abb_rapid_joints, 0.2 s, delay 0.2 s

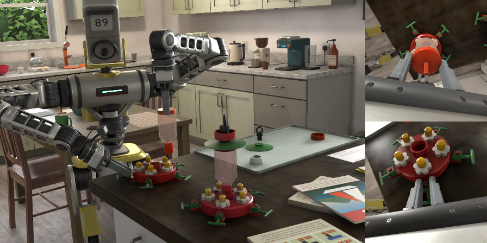R joints 100 50 -120 115 -53 16 -47, 426 -43 32, 19 80 -57, 97 -23 0, 15. L joints 118 25 -94 85 -66 100 132, 449 91 218, 1 0 -100, 94 -33 1, 55. Torso joints 407. Base. Camera 1742 -346 486, -91 34 -22, 36 93 -5
T_ROB_R: MoveAbsJ [100.1,49.7,-120.3,115.0,-53.2,16.0,-46.8], vmax, fine, tool0;
T_ROB_R: g_MoveTo 14.8;
T_ROB_L: MoveAbsJ [118.0,25.0,-94.1,85.1,-65.6,99.7,132.2], vmax, fine, tool0;
T_ROB_L: g_MoveTo 54.9;
Set_torso [406.5];
Set_base [0.0,0.0,0.0];

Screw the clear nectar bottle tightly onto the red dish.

T_ROB_R: MoveAbsJ [100.0,49.7,-120.3,114.9,-53.2,16.0,-46.8], vmax, fine, tool0;
T_ROB_R: g_MoveTo 0.3;
T_ROB_L: MoveAbsJ [118.0,17.9,-96.8,83.5,-64.1,94.8,147.8], vmax, fine, tool0;
T_ROB_L: g_MoveTo 44.5;
